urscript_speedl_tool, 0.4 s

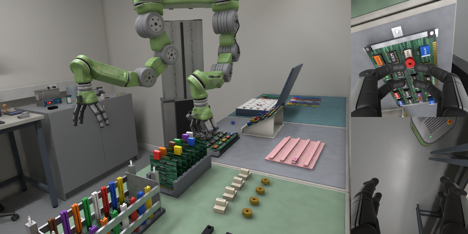R -399 285 1059, 0 100 0, 92 0 -38, 126, tips 18 -74 147, 18 74 147, -18 74 147, -18 -74 147. L 108 371 1031, 9 99 8, -66 0 75, 14, tips 18 16 131, 18 -14 131, -18 -15 131, -18 15 130. Base. Camera 425, -2 26 97, 100 6 0

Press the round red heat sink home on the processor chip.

speedl(in_tool([0.000, 0.000, 0.000, 0.00, 0.00, 0.00]), a=5) # right
rq_move(0) # right
set_thumb([0.000, 0.000, 0.000]) # right
set_index([0.000, 0.000, 0.000]) # right
set_middle([0.000, 0.000, 0.000]) # right
set_ring([0.000, 0.000, 0.000]) # right
speedl(in_tool([0.001, 0.001, 0.022, 0.01, 0.21, 0.00]), a=5) # left
rq_move(253) # left
set_thumb([0.000, -0.014, 0.000]) # left
set_index([0.000, 0.013, 0.001]) # left
set_middle([0.000, 0.014, 0.000]) # left
set_ring([0.000, -0.014, 0.000]) # left
set_base([0.000, 0.000, 0.000])
